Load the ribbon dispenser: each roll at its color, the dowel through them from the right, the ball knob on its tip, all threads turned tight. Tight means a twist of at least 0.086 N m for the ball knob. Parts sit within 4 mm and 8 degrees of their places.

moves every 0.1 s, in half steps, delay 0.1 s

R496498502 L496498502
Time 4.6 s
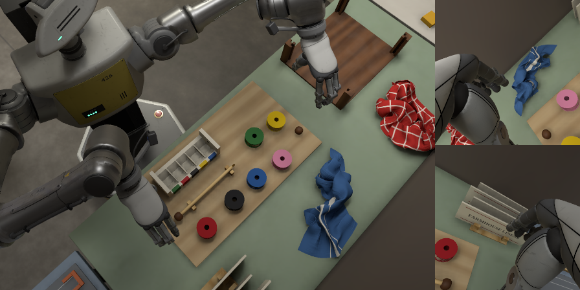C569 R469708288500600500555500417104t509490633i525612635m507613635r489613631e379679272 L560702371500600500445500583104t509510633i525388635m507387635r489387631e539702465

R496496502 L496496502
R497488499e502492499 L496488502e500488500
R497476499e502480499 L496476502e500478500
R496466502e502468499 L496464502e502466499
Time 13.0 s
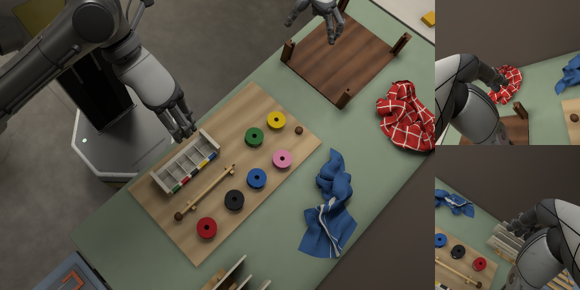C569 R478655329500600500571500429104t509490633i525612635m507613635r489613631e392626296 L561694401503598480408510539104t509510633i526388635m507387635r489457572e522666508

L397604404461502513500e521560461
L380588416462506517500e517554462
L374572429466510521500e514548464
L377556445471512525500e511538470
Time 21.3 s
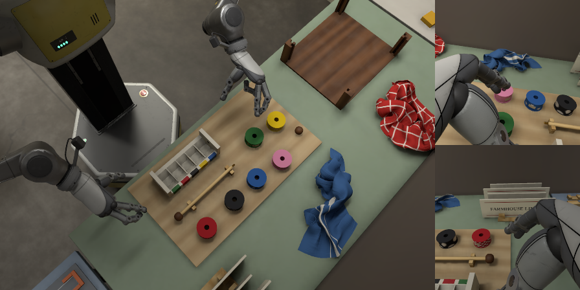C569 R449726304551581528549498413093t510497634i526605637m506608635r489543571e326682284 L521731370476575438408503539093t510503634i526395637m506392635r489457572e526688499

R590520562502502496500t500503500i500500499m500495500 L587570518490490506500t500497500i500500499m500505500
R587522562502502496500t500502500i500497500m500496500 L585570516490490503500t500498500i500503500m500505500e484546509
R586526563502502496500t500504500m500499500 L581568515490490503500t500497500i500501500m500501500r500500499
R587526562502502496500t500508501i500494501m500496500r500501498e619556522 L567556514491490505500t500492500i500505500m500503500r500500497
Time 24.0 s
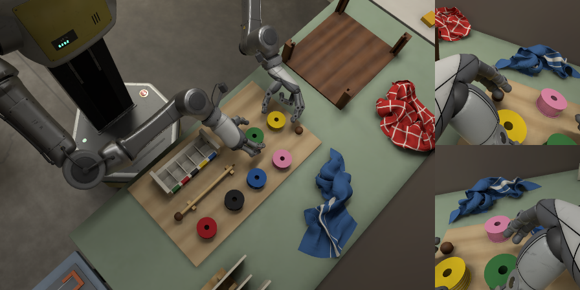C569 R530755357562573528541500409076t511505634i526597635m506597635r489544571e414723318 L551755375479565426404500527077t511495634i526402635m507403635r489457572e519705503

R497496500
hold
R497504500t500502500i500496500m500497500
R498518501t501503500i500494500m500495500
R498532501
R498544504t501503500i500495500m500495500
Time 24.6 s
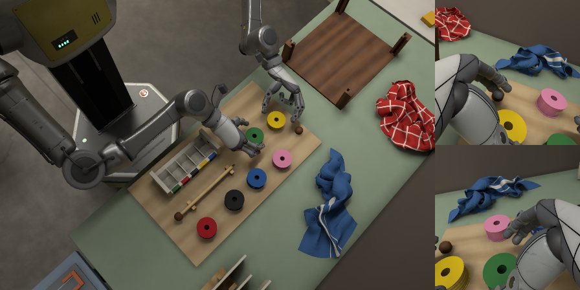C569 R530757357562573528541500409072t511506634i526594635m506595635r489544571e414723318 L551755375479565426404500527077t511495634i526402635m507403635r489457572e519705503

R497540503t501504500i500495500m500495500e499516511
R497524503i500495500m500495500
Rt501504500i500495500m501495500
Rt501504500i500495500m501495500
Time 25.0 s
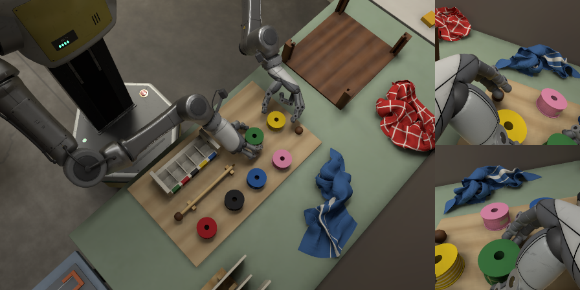C569 R530765357562573528541500409061t512510634i526588635m506588635r489544571e413727320 L551755375479565426404500527077t511495634i526402635m507403635r489457572e519705503

R497498500t501504500i500495500m500495500
Rt500499500i500501500m500495500
Ri500501500m500498500
Rt500506500i500497500
Rt501514499i499494500m500497499r500500497
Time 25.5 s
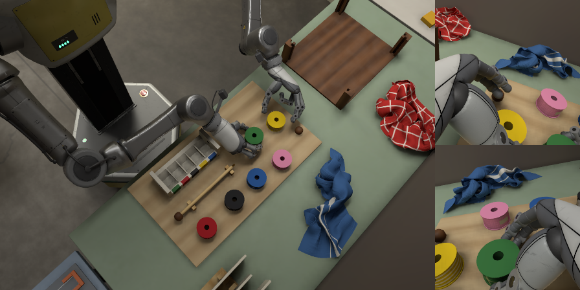C569 R530765357562573528541500409057t512511634i526586635m507583636r489544571e413727320 L551755375479565426404500527077t511495634i526402635m507403635r489457572e519705503

Rt501518498i499492499m500494498
R497492500t501515498r500500497
R497482500t501516498i499491499m499492498r500500497
R493468498497500505500t501515498r500500497
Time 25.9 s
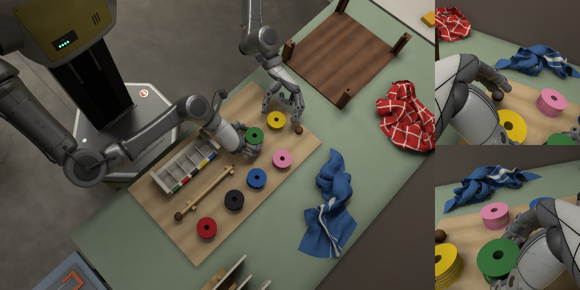C569 R530764357562573528541500409054t513514634i525584635m507583635r489544568e413727320 L551755375479565426404500527077t511495634i526402635m507403635r489457572e519705503

R488454495490498513500t501515498r500500497
R479444491484496521500t501516499r500501497e525442476
R469444485479494528500t501516499i500491499r500501497e526432472
R462448480476494531500t500516499r500501497e525430474
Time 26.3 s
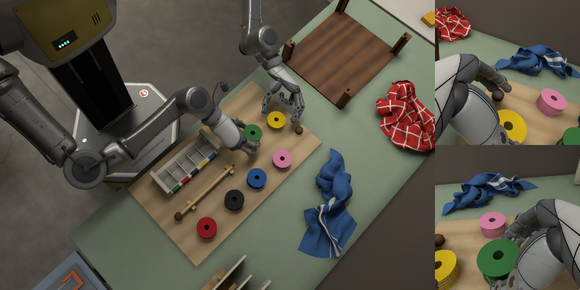C569 R527755356553582523543497410053t512514634i525584636m506582635r489544564e416720317 L551755375479565426404500527077t511495634i526402635m507403635r489457572e519705503

R454450477478494532500t500516498r500501497
R448452473476494534500t500516498
R443456470476494534500t500516498m500493499r500501499
R439460468476494534500t500516498r500501499e506440476
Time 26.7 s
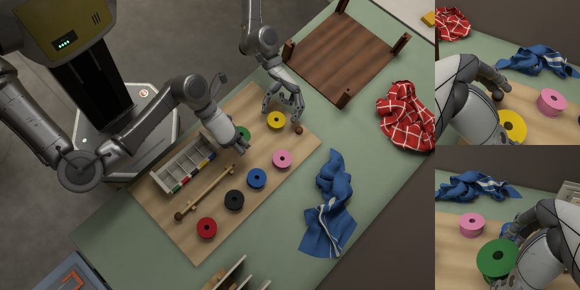C569 R517746350532594509548492413053t512514634i526584636m506582635r489546561e419707311 L551755375479565426404500527077t511495634i526402635m507403635r489457572e519705503

R434464467476494534500t500516498e505440478
R432470464476494534500t500516498
R431474462476494534500t500516498e499446480
R430478465477494535500t500516498e500426479
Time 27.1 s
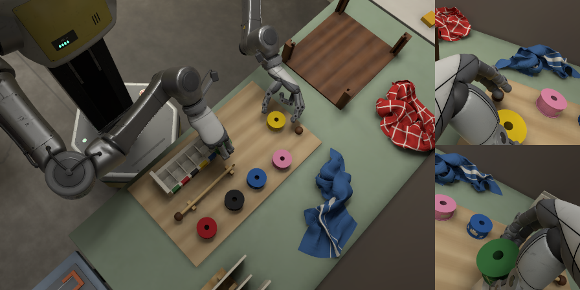C569 R502740342510599494554490416053t512514634i526584636m507582635r489546560e419696306 L551755375479565426404500527077t511495634i526402635m507403635r489457572e519705503

R430480465477496535500t500516498e506402482
R430486465476496534500t500516498e504396486
R433492465476494534500t500516498e507400496
R436498465476494534500t500516498e510406505
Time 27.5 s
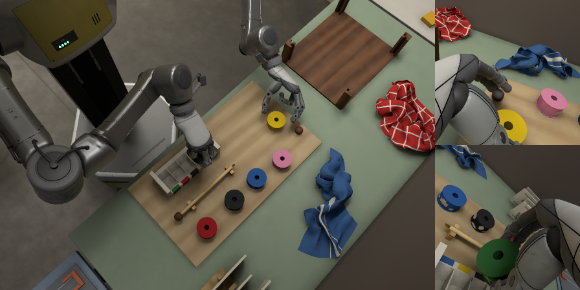C569 R487737334487596477560489421053t512514634i526584636m507582635r489546560e418678301 L551755375479565426404500527077t511495634i526402635m507403635r489457572e519705503

R439504468476496534500t500516498e517414517
R443510473477496535500t500516498e525420529
R449514475477496535500t500516498e532428541
R456520477478496532500t500516498e538444547
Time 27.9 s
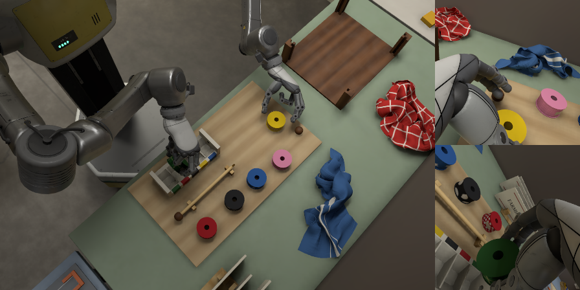C569 R474738327466585460565491425053t512514634i526584636m507582635r489546560e421659304 L551755375479565426404500527077t511495634i526402635m507403635r489457572e519705503

R463526482479496531500t500516498e541464551
R473522487482496526500t500516498e538484544
R482516492487496516500t500516498e530490538
R489510496492498509500t500516498e519492526
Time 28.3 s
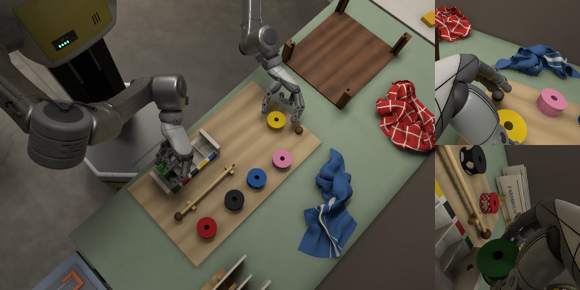C569 R467742323452570448569494428053t512514634i526584636m507582635r489546560e429651314 L551755375479565426404500527077t511495634i526402635m507403635r489457572e519705503

Rt500516498m501493498
R497498500t500516498i498491499
Rt499516498
Rt499516498
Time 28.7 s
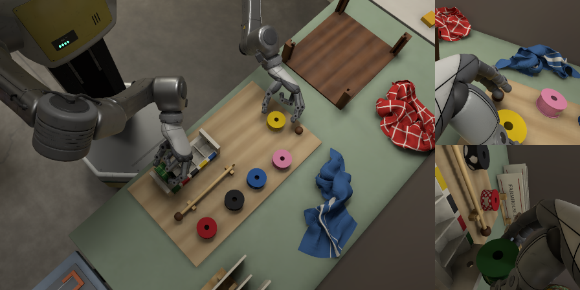C569 R467743323450568446570494428053t512514634i526584636m508582635r489546560e431650317 L551755375479565426404500527077t511495634i526402635m507403635r489457572e519705503

R496504501t500516498 L497506500t500497500i500503500m500504500
R496512501498500501500t500516498e510504512 L496518501t501496500i500505500m500505500
R496522498497500503500t499516498e521500527 L497532503m500505500
R497532500497502503500t499516498e522510526 L498544504t501496500i500505500m500505500
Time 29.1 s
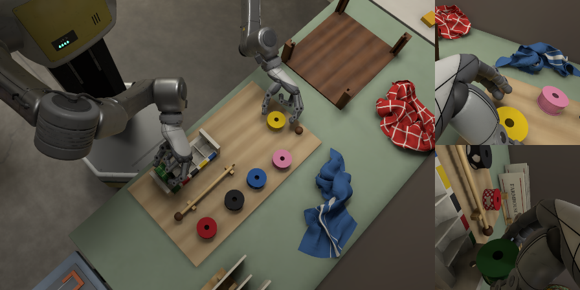C569 R466745323449567446570494429053t512513634i525584636m508582635r489546560e432650318 L551758375479565427404500527070t512493634i526406635m507406635r489457572e518707503

R497536500t499516498e517522517 L497540503t501496500i500505500m500505500
R497532500500500500500t499516498e508528503 L496524501t501496500i500505500m500505500
R496528498t499516498e504526499 L497506500t501496500i500505500m500505500
R496526501t499516498i499492499e507522505 Lt501496500i500505500m500505500
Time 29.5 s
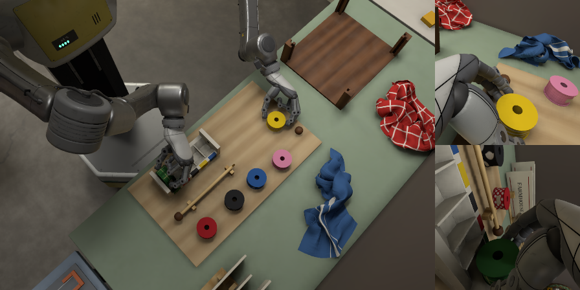C569 R466752323448566445569495428053t512513634i525584636m508582635r489546560e435653321 L551765376479565426404500527060t512488634i526412635m507412635r489457572e516713503

R497524500t499516498e507522505 L497498500t501496500i500505500m500505500
R498516501t499516498 Lt500501500i500500499m500505500
R497508500t499516498 Lt500496500i500501500m500501500r500500499
Rt499516498 Lt501490499i500504500m500503499r500500497
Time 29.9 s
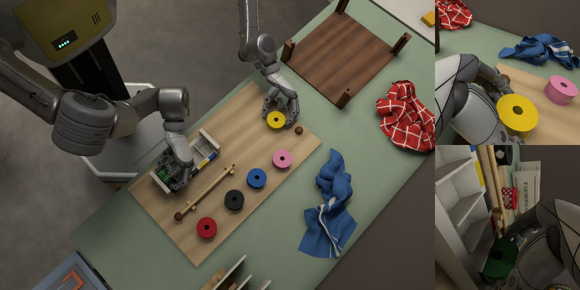C569 R466757323448566445569495428053t512513634i526584636m508582635r489546560e436657322 L551765376479565426404500527057t512488634i526414635m507416636r489457572e516713502

R497500500t499516498 Lt501483498i499507499m500505498
Rt499516498 Lt501485498i499507499m500506498r500500497
Rt499516498 Lt501484498i499509499m500508498r500500497
Rt499516498 Lt501485498r500500497
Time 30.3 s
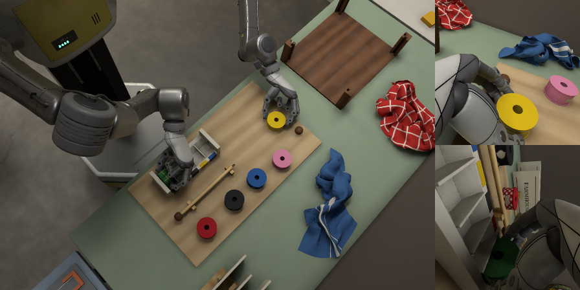C569 R466757322448566445569495428053t512514634i526584636m508582635r489546560e437658322 L551765376479565426404500527054t513485634i525415635m507416635r489456568e516713502

Rt499516498 Lt501485498r500500497
Rt499516498 Lt501485498r500499497
Rt499516498 Lt501485498r500499497
Rt499516498 Lt501485498r500499497
Rt499516498 Lt501485498r500499497
Rt499516498 Lt501485498
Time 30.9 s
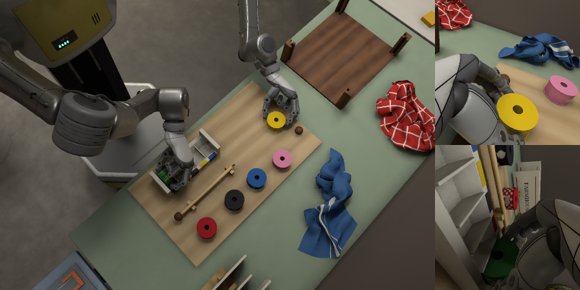C569 R466757322448566445569495428053t512514634i526584636m508582635r489546560e436658322 L551765376479565426404500527053t513485634i526415635m507417635r489455562e516713502

Rt499516498 Lt501484498r500499499
Rt500508499i500496499m500497499 Lt501484498r500499499
Rt500501500i500499500m500499500 Lt501484498
Rt500499500i500501500m500501500 Lt501485498
Lt501485498
R497494500t500499500i500501500m500501500 Lt501484498
R497488500t500499500i500501500m500501500 Lt501484498
R497474500503500497500t499495500i500505500m500505500r500500501 L497490500t501484498
